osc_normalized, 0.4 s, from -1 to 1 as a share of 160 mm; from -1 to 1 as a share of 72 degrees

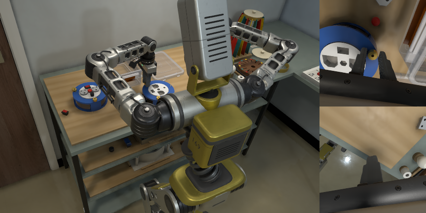R 371 -310 983, 0 0 -100, 78 -63 0, 0. L 454 28 903, 0 0 -100, 100 0 0, 26. Base. Camera -512 498 1705, 65 -38 -66, -44 -89 7

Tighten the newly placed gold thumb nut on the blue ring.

[0.000, 0.000, 0.000, 0.000, 0.000, 0.000, 1.00, -0.001, 0.001, 0.002, 0.000, 0.000, 0.006, 1.00, 0.000, 0.000, 0.000]
